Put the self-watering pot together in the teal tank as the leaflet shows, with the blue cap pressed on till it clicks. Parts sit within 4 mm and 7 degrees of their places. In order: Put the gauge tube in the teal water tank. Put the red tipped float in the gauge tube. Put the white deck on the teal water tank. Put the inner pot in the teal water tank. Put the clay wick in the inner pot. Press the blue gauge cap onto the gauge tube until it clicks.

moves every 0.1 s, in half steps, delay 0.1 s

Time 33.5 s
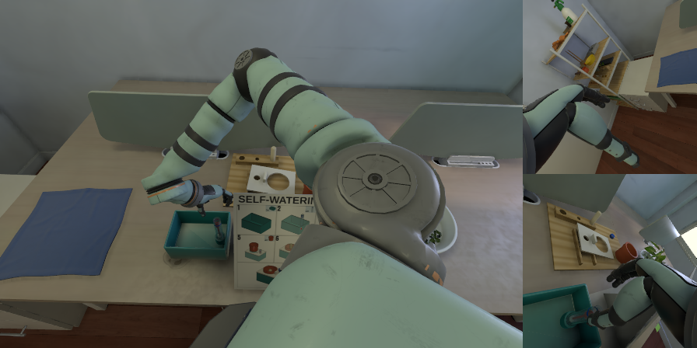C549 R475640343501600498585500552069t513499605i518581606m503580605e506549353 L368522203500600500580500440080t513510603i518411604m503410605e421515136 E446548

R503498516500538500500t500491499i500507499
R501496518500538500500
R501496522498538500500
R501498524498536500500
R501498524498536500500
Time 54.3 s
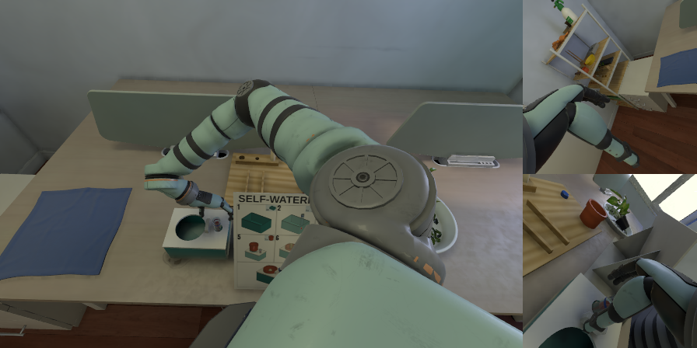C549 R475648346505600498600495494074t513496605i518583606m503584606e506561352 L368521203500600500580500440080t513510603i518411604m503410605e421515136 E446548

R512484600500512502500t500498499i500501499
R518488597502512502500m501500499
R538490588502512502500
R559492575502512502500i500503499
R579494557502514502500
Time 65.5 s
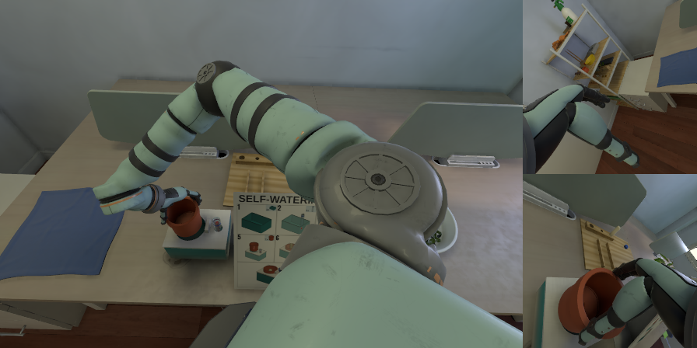C549 R454638338501600500573499569080t513486602i518586604m504586606e491551344 L368521203500600500580500440080t513510603i518411604m503410605e421515136 E446548

R510502496
R508502498
Rt498522503
R504500500
R504502500
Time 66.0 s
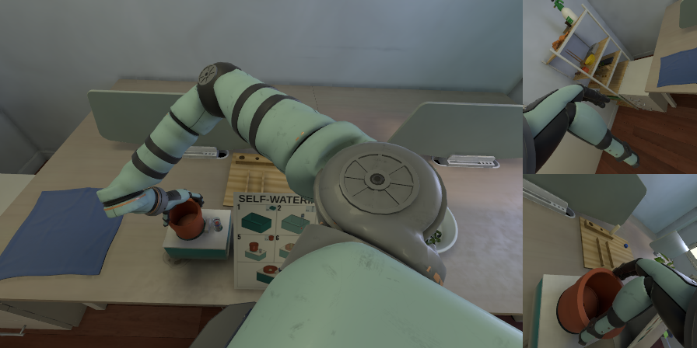C549 R455640337501600500573499569080t513486602i518586604m504586606e491552344 L368521203500600500580500440080t513510603i518411604m503410605e421515136 E446548

R502506500
R502508500
R504508500
R504508500
R502506500
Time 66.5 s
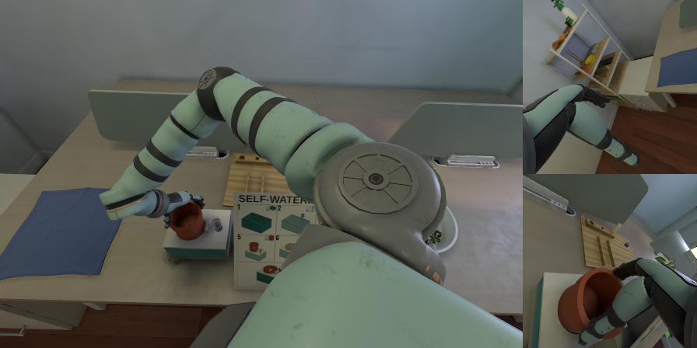C549 R455642337501600500573499569080t513486602i518586604m504586606e491554344 L368521203500600500580500440080t513510603i518411604m503410605e421515136 E446548

hold
hold
hold
R504512506496500502500
R504526508492500504500
R504528506e514530503
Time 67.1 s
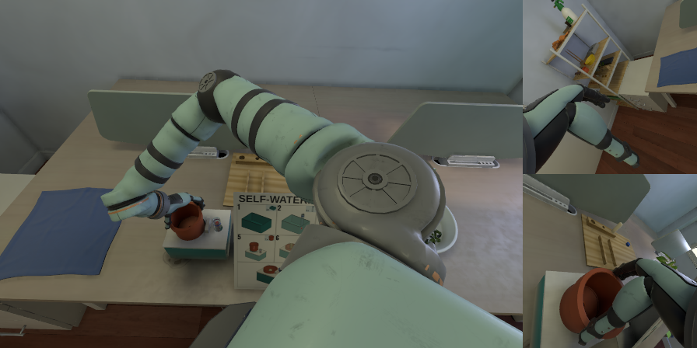C549 R455645338500600498573501569080t513486602i518586604m504586606e492557345 L368521203500600500580500440080t513510603i518411604m503410605e421515136 E446548

R504524502496500502500t497522503i499472502m502480500e506528500
R504522500
R502522500
R502524500
R502524498
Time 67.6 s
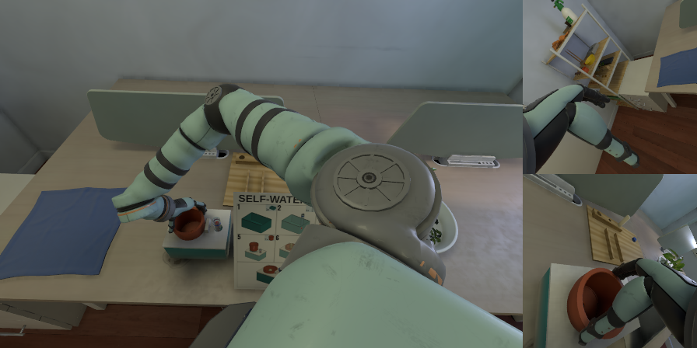C549 R455652338499600495573504568080t513486602i519586604m505586606e492563343 L368521203500600500580500440080t513510603i518411604m503410605e421515136 E446548

R502512500
hold
R504498500
R504498500
hold
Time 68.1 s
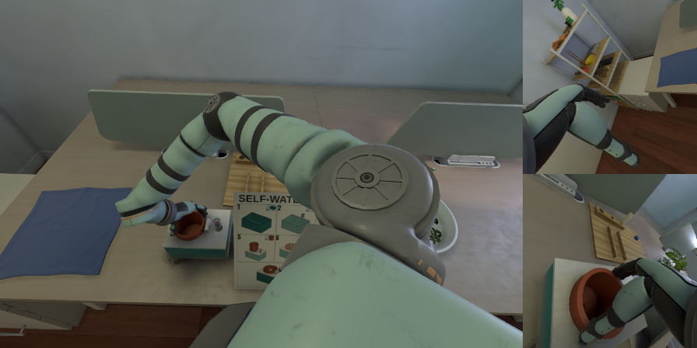C549 R455655338499600496573504569080t513486602i519586604m505586606e492564343 L368521203500600500580500440080t513510603i518411604m503410605e421515136 E446548

hold
Rt499511503i498486502m500490501
Rt501500500i500500501m500499500
Rt500499500i500501500m500501500
Ri500501500m500502500
Rt499500499i500499500m500502499
R502500500500500500500t500499499i500501500m500503499
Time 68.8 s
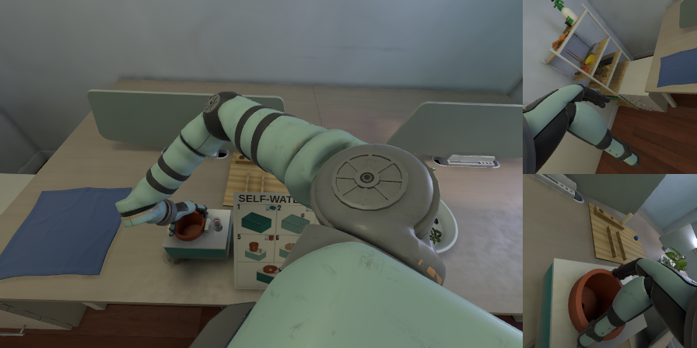C549 R455655338499600496573504569080t513482601i519589604m505588606e492564343 L368521203500600500580500440080t513510603i518411604m503410605e421515136 E446548

Rt500494496i500511493m500509495
Rt500491494i499513491m499512493
Rt501493495i499513491m499510494
Rt501499499i500506497
Rt499503501i500501500
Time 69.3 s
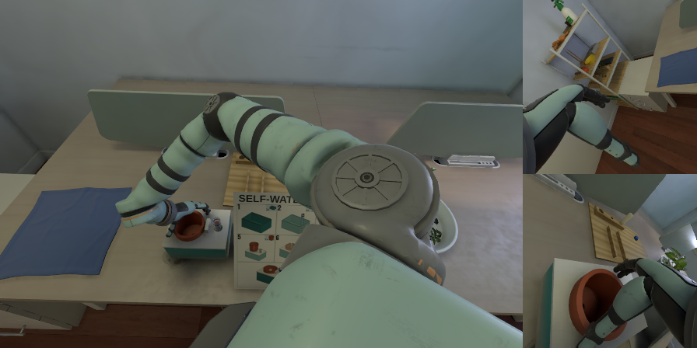C549 R455655338499600496573504568080t513474595i518602596m504600599e492564343 L368521203500600500580500440080t513510603i518411604m503410605e421515136 E446548

Rt499503501
hold
hold
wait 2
R502474500t500504503i500494504m500495504
R504452504t500510506i500488507m500489507
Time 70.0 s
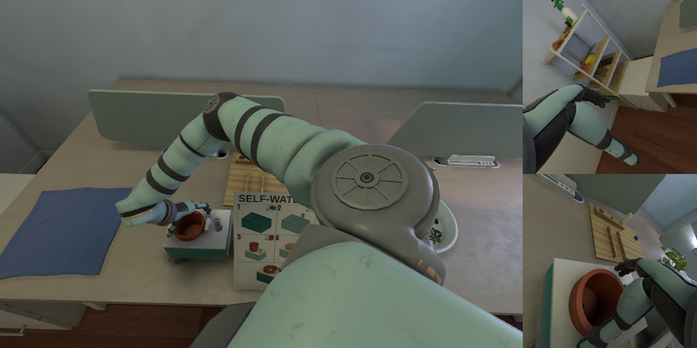C549 R455655338499600496573504568080t513477596i518601597m504601598e492563343 L368521203500600500580500440080t513510603i518411604m503410605e421515136 E446548

R523452525t500511506i500487507m500488506
R542462548t500509504i500487505m500487503
R557478564t500505503i500489503m500488501
R563490573t500507502i500492501m500489500
R567494577502500500500t500510501i500490500m500487500
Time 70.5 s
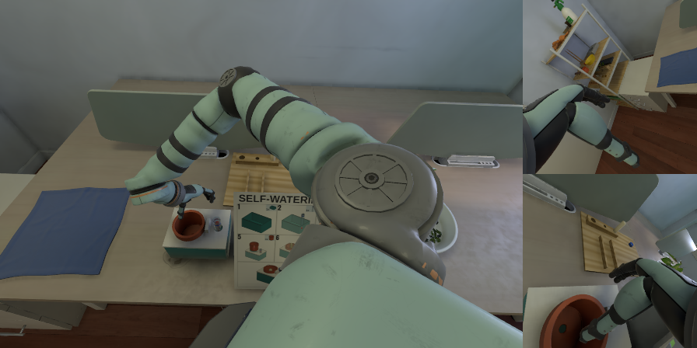C549 R464645350499600496573504569080t513489603i518583605m504582605e504554352 L368521203500600500580500440080t513510603i518411604m503410605e421515136 E446548

R567494577t500512501i500489500m500488500
R565496575502500498500t500510501i500489500m500493500
R565498575502500498500t500507499i500495500m500495500
R565498575t500505499i500496500m500497500
R563496575502500500500t500508499
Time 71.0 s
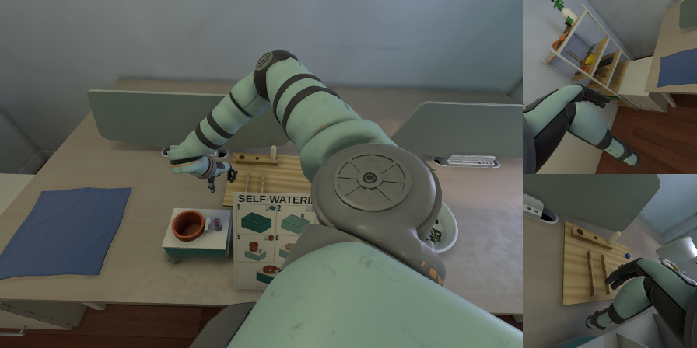C549 R481645372499600497573503569052t513504605i518569605m504569605e519550356 L368521203500600500580500440080t513510603i518411604m503410605e421515136 E446548

R565496575t500508500i500492499m500496499
R565498575504500500500t500500499i500499500m500499500
R565498575t500502500
R565498575t500501500
R565500575502500500500
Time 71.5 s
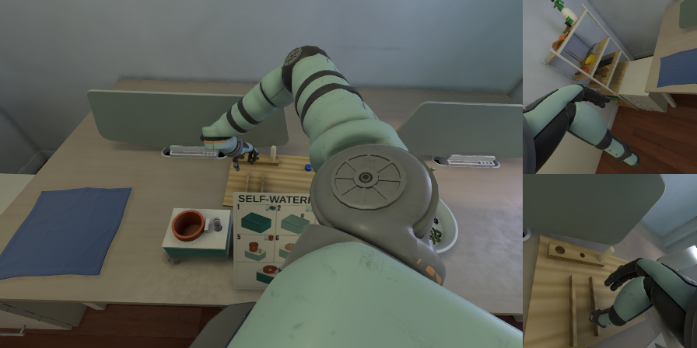C549 R497645394500600498573501569043t513510604i518566605m504567605e531550358 L368521203500600500580500440080t513510603i518411604m503410605e421515136 E446548

R565502573
R563502573504500500500
R561506573
R559510569
R553514562
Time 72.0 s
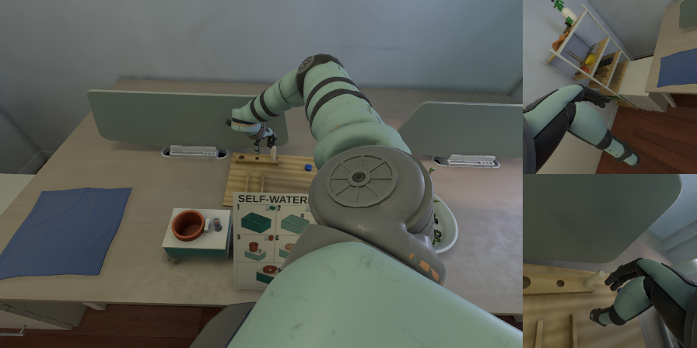C549 R514647416500600499573500569042t513511604i518567605m504567605e535556357 L368521203500600500580500440080t513510603i518411604m503410605e421515136 E446548

R538518544
R523520527
R511512512
hold
hold
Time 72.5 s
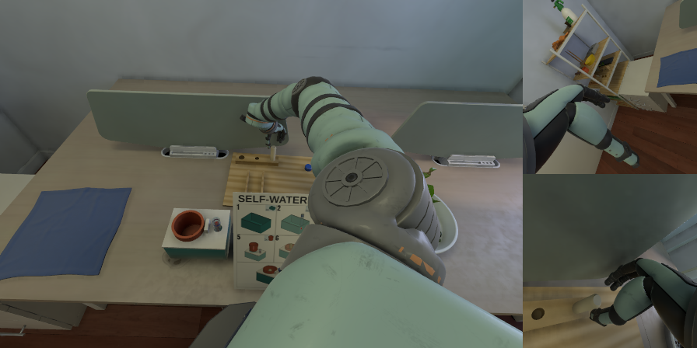C549 R521652425500600500573500569042t513511604i518567605m504567605e533563356 L368521203500600500580500440080t513510603i518411604m503410605e421515135 E446548

hold
hold
hold
R498496498
hold
hold
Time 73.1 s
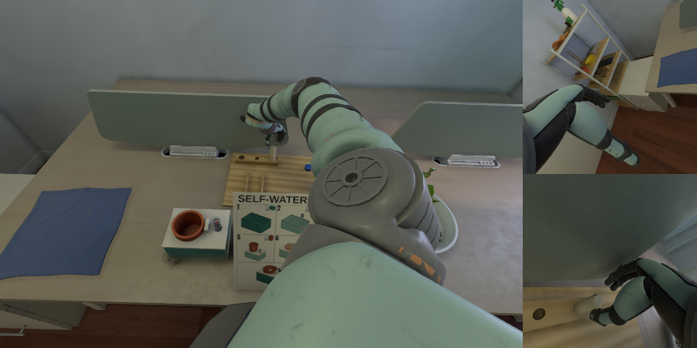C549 R521651425500600500573500569042t513511604i518567605m504567605e533563356 L368521203500600500580500440080t513510603i518411604m503410605e421515136 E446548

hold
R502510498t500506500i500494500m500495500
R502522498t500511500i500489500m500489500
R502524498t500512500i500488500m500488500
R502520498t500511500i500488500m500488500
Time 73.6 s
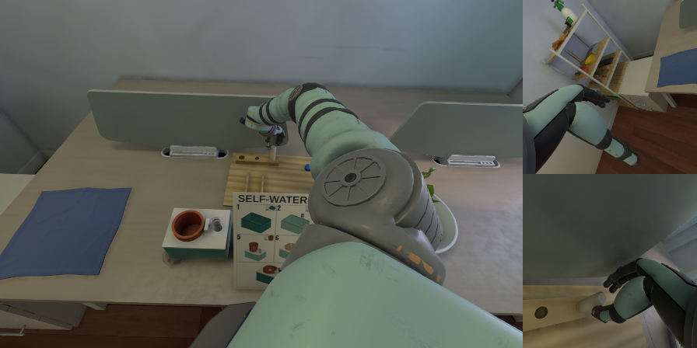C549 R521656425500600500573500569024t513520605i518557606m504557605e531567355 L368521203500600500580500440080t513510603i518411604m503410605e421515136 E446548

R502510498t500509500i500494500m500495500
Rt500498500
Rt501505498i500495498m500499499
Rt501513495i499491496m500496498
Rt502520493i499488495m500495497
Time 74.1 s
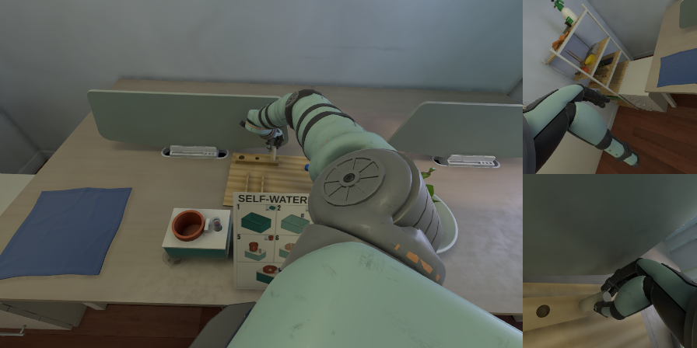C549 R521657425500600500573500569015t513524604i518551605m504553605e531569355 L368521203500600500580500440080t513510603i518411604m503410605e421515136 E446548

R502498498t502518494i499489496m500495498
Ri499488496m500494498
hold
hold
hold
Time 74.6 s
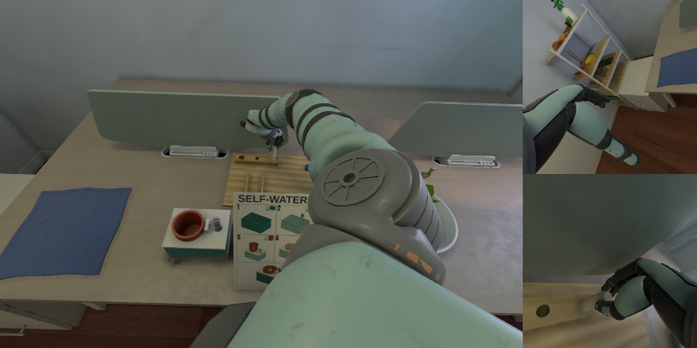C549 R521657425500600500573500569014t513525604i517551605m503552605e531569355 L368521203500600500580500440080t513510603i518411604m503410605e421515136 E446548

hold
R500474498
R500448498
R502426498
R500410496
R489404484
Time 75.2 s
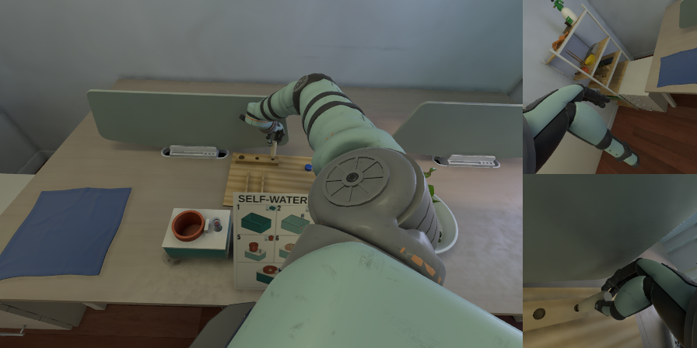C549 R521645425500600500573500569014t513525604i517551605m503552605e537555357 L368521203500600500580500440080t513510603i518411604m503410605e421515135 E446548

R477410469
R460432448498502500500
R445454430498506500500
R437468423498512500500t501517494
R434478419498520500500
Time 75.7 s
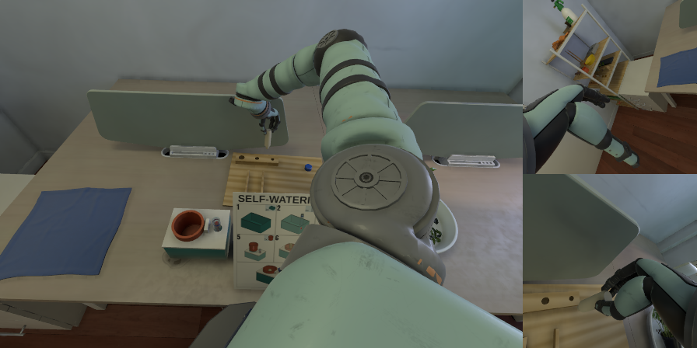C549 R511627412499600501575500567014t513525604i517551605m503552605e540540357 L368521203500600500580500441080t513510603i518411604m503410605e420515136 E446548

R432484417498522500500
R432488419500520498500
R434492419500518498500
R434494417498516500500
R432496417498516500500
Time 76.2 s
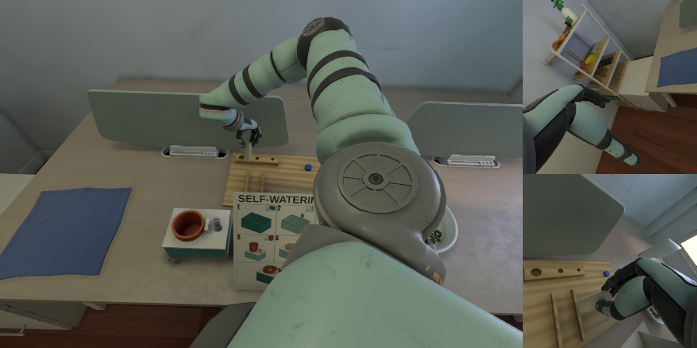C549 R494625389500600501585499552014t512525604i517551605m503553605e530538357 L368521203500600500580500441080t513510603i518411604m503410605e421515136 E446548

R432498417498516500500
R432498417498516500500
R434498417498518500500
R434500419498522500500
R434502419498524500500
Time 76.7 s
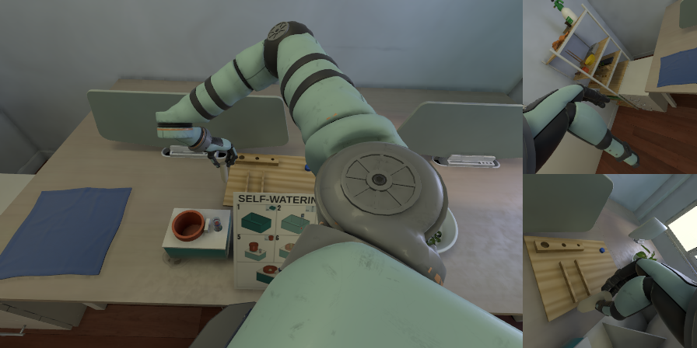C549 R476625366500600501593500538014t512525604i517551605m503553605e513541355 L368521203500600500580500441080t513510603i518411604m503410605e421515136 E446548

R436504419500520500500
R438506419500516500500e441534481
R441510425498510502500e439534477
R447516432e443528474
R462520450e457528478
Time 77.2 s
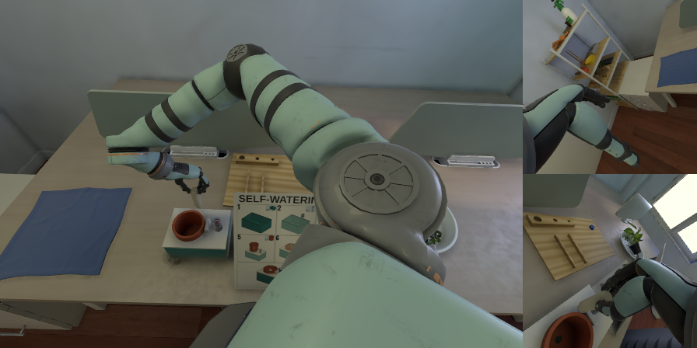C549 R459627344500600500597500523014t512525604i517551605m503553605e497549348 L368521203500600500580500440080t513510603i518411604m503410605e421515136 E446548

R477520469500500500500
R489512484
hold
hold
hold
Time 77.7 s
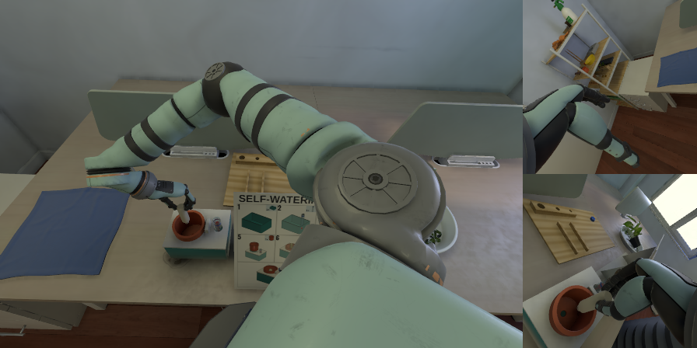C549 R455631337500600500597499523014t512525604i517551605m503553605e493552346 L368521203500600500580500440080t513510603i518411604m503410605e421515136 E446548

hold
hold
R504498502
R506498502
hold
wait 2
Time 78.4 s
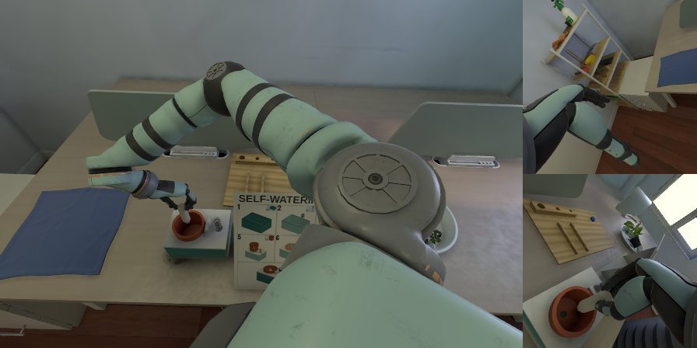C549 R455631338500600500597500523014t512525604i517551605m503553605e493552346 L368521203500600500580500440080t513510603i518411604m503410605e421515136 E446548

R504520502t500517495
R502544502498500498500
R502558500
R502564500498500498500
R502560500
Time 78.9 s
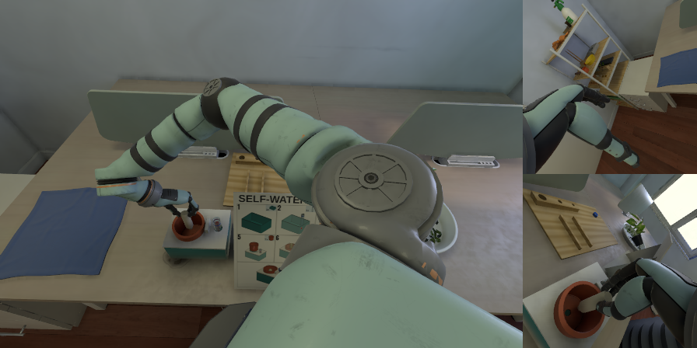C549 R455644338502600499597498523014t511525604i517551605m503553605e491561343 L368521203500600500580500440080t513510603i518411604m503410605e421515136 E446548

R504548500
R504536500t503518494i500489496m501493497
R504526500
R502522500
R502520500
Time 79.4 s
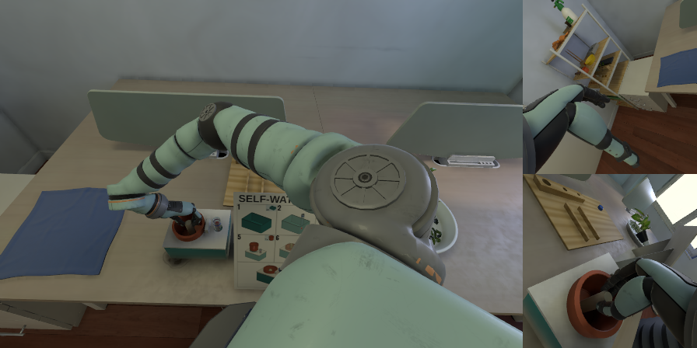C549 R455654338503600499597498523014t511525604i518550605m504553605e489569340 L368521203500600500580500440080t513510603i518411604m503410605e421515136 E446548

R502512500
hold
hold
Rt503513496i499492497m500495498
Rt501505499i500497499m500498499
Rt500499500i500501500m500501500
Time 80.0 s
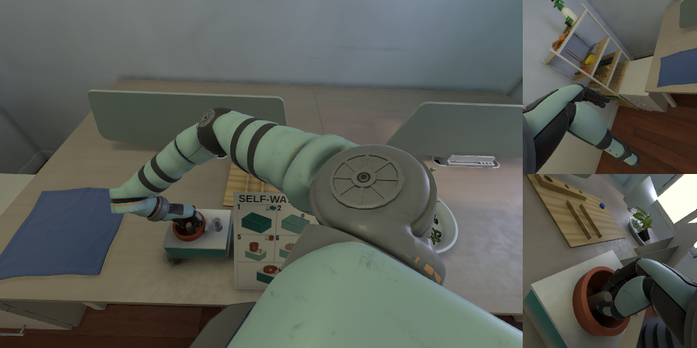C549 R455656338502600499597498523014t511524604i518551605m504553605e489570339 L368521203500600500580500440080t513510603i518411604m503410605e421515136 E446548

Ri500501500m500501500
Rt500499500i500502500m500502500
Rt500498500i500502500m500502500
Ri500502500m500502500
Ri500502500
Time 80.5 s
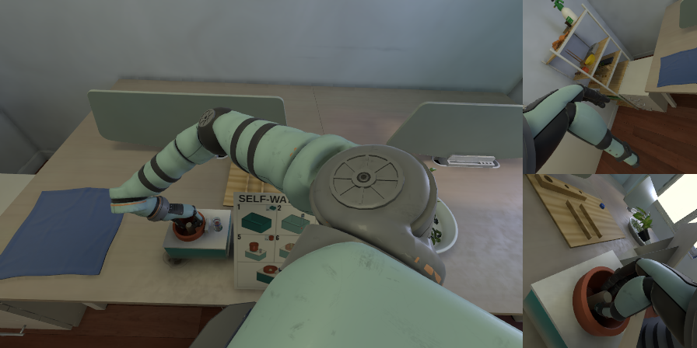C549 R455656338502600499597498523020t511522604i519554605m504556605e489570339 L368521203500600500580500440080t513510603i518411604m503410605e421515136 E446548

Rt501500500i500502500
Ri499502500
hold
hold
R504472500t501495500i500506500m500506500
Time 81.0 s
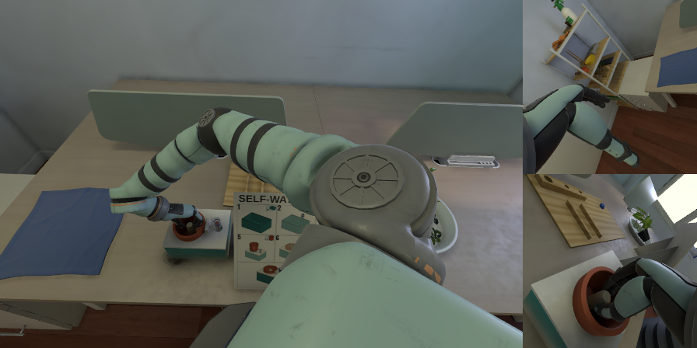C549 R455656338502600499597498523022t512521604i518556605m504556605e489570339 L368521203500600500580500440080t513510603i518411604m503410605e421515136 E446548

R508448504t501490500i500511500m500511500
R531448521t501487500i500513500m500513500
R556460538500500500500
R574476551500498500500i500505500m500505500e568474541
R587488558500492500500t500498500e578480539
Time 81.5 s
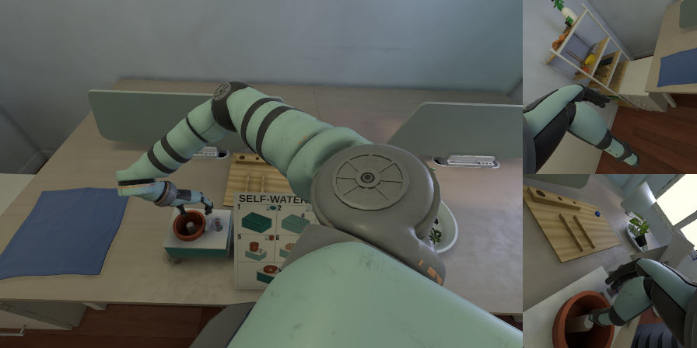C549 R465646346501600499597499524049t513508604i518570605m504570605e500560349 L368521203500600500580500440080t513510603i518411604m503410605e421515136 E446548

R589494560500488500500
R589496560500484500500
R589496560500482500500
R589496560500484500500
R589498558500486500500
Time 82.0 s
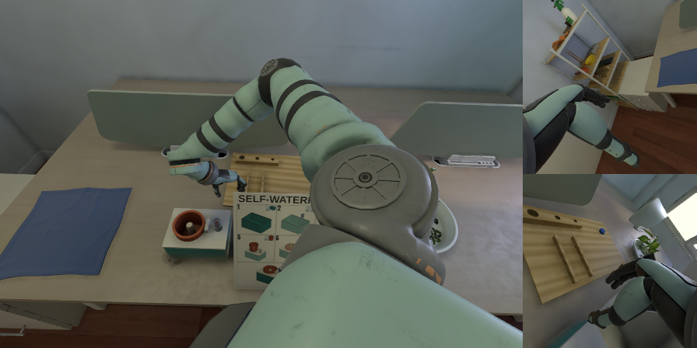C549 R488645363501600499592500538050t513508605i518571605m504571605e521553357 L368521203500600500580500440080t513510603i518411604m503410605e421515136 E446548

R589498560500486500500
R589496560500486500500
R589496558502486500500
R589498558502486500500
R589500560500488500500
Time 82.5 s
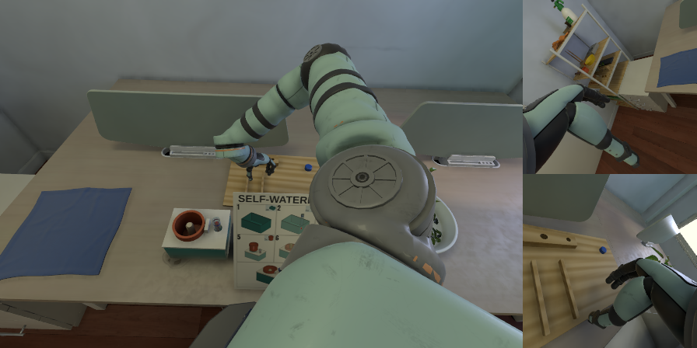C549 R512645381501600499586500550050t513508605i518571605m504571605e540547357 L368521203500600500580500440080t513510603i518411604m503410605e421515136 E446548

R587502560500486500500
R587506558502484500500
R587508558502480502500
R587512558502480502500
R587518556502482502500
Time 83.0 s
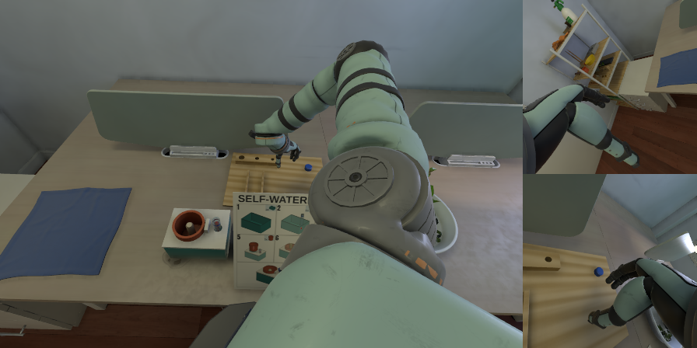C549 R535648399500600499577500564051t513508605i518571605m504571605e553546355 L368521203500600500580500440080t513510603i518411604m503410605e421515136 E446548

R585524556502486502500
R580534554
R574546551502498500500
R560560541
R545568530
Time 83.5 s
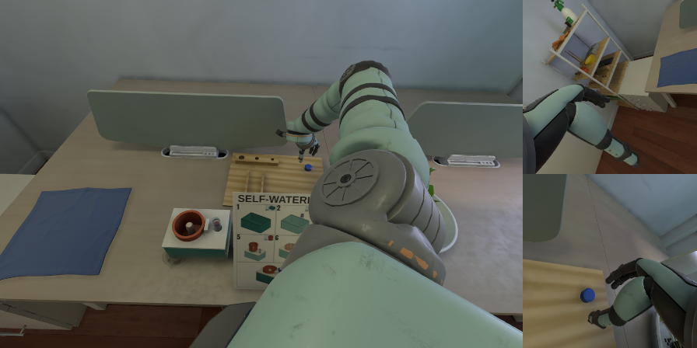C549 R555660414500600499573501569050t513508605i518571605m504571605e554558354 L368521203500600500580500440080t513510603i518411604m503410605e420515136 E446548

R527560517
R510548506
R502526500
hold
hold
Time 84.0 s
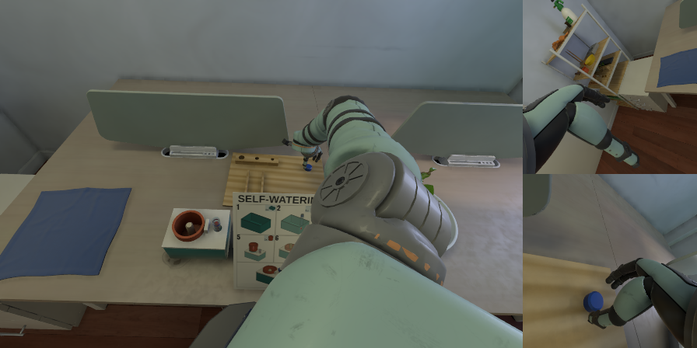C549 R559670417500600500573500569050t513508605i518571605m504571605e551571353 L368521203500600500580500440080t513510603i518411604m503410605e420515136 E446548

hold
hold
R500498498
R498498498
R496498498
hold
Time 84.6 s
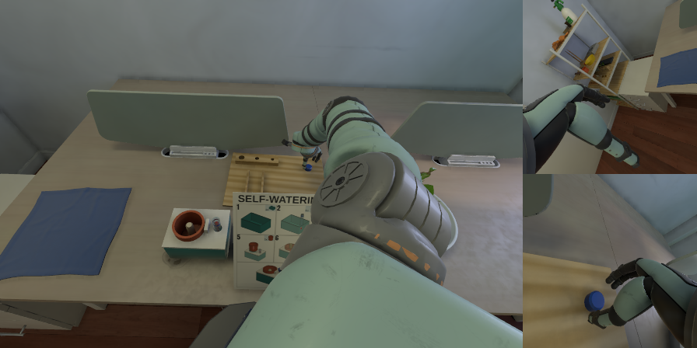C549 R558671417500600500573500569050t513508605i518571605m504571605e550571353 L368521203500600500580500440080t513510603i518411604m503410605e420515136 E446548

hold
hold
R502508498t500505500i500495500m500495500
R502518498
R502518498t500505500i500495500m500495500
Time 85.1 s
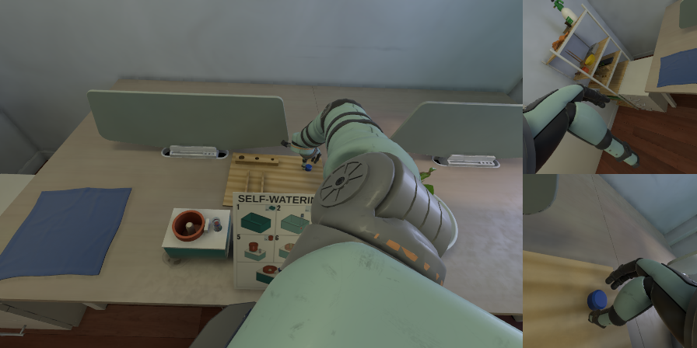C549 R558673417500600500573500569044t513511605i518567605m504568605e549574352 L368521203500600500580500440080t513510603i518411604m503410605e420515136 E446548

R502514498t500504500i500495500m500495500
R502508498t500504500i500495500m500495500
Rt500504500i500495500m500495500
Rt500504500i500495500m500495500
Rt500504500i500495500m500495500
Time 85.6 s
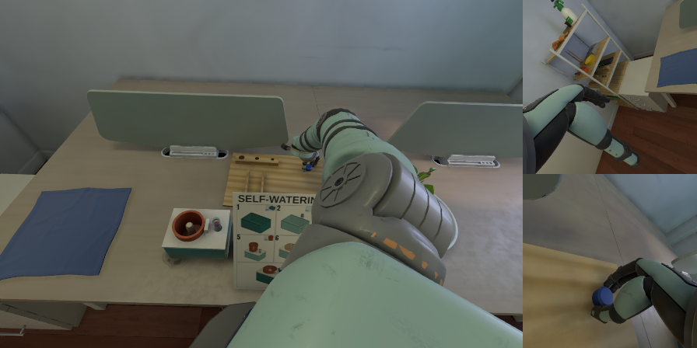C549 R558676417500600500573500569031t513516605i518560605m504560605e548577351 L368521203500600500580500440080t513510603i518411604m503410605e420515136 E446548

Rt500504500i500494500m500495500
Rt500505500i500494500m500495500
Rt499500500i500499500m500495500
Rt500506499i500495499m500498499
Rt501518495i499489496m500496497
Rt503528491i499483494m500493497
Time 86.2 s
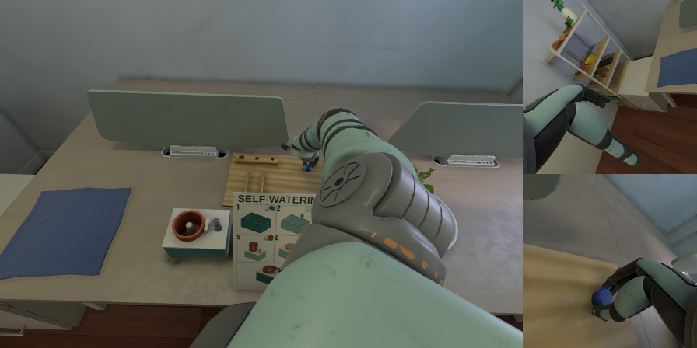C549 R558676417500600500573500569024t513518605i518556606m504555605e548577351 L368521203500600500580500440080t513510603i518411604m503410605e420515136 E446548

Rt502522493i499486495
Rt502522493
Ri499485495
R502494498t502522493
Rt502523493
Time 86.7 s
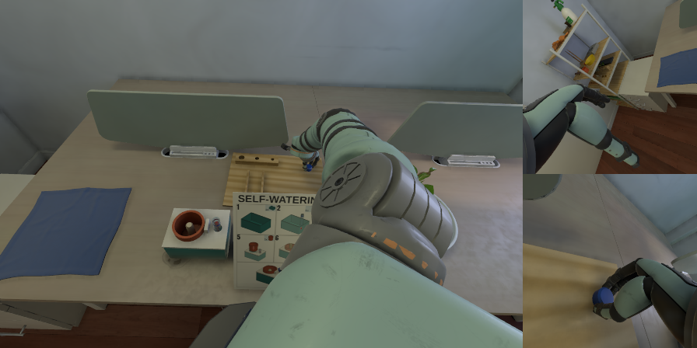C549 R558676417500600500573500569022t513520604i517555605m503555605e549577351 L368521203500600500580500440080t513510603i518411604m503410605e420515136 E446548

Rt502523492i500484494m501492497
Rt503524492
Rt503525492i499483494
R500482498
R500454498t503526491
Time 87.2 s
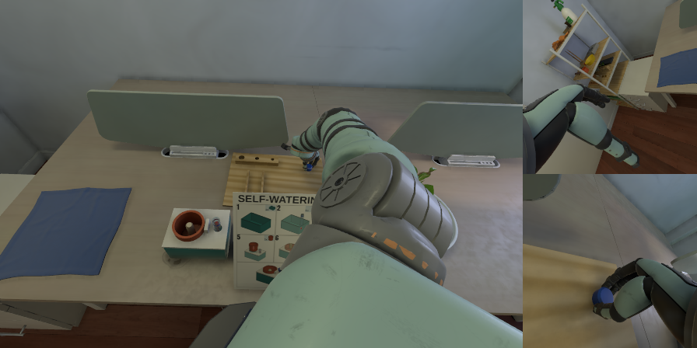C549 R558675417500600500573500569022t513520604i518555605m504555605e549575352 L368521203500600500580500440080t513510603i518411604m503410605e420515136 E446548

R502426498
R502404498t503527490i499482493m500491496
R490396492t503529489i499481493m500490496
R469400483
R447416474
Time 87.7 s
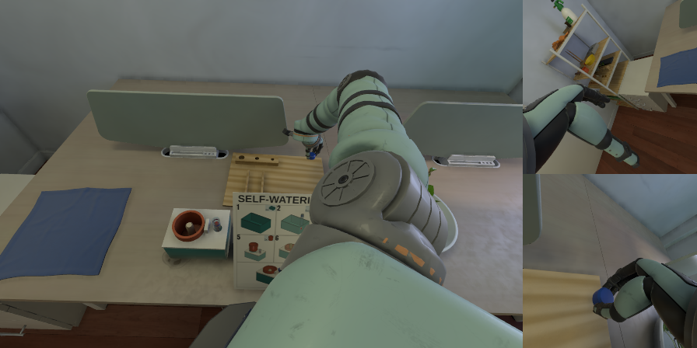C549 R556653416500600501573499569022t513520604i516555605m503555605e558551354 L368521203500600500580500440080t513510603i518411604m503410605e420515136 E446548

R426438465
R412458458
R404474456
R400484454
R400490454e459500516
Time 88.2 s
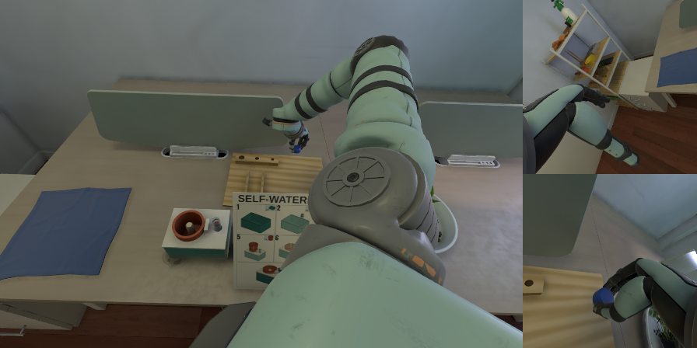C549 R535640405500600501573500569022t513520604i516555605m503555605e555543354 L368521203500600500580500441080t513510603i518411604m503410605e420514136 E446548

R402494454e449502516
R402496454
R404498454
R404496452
R406498450
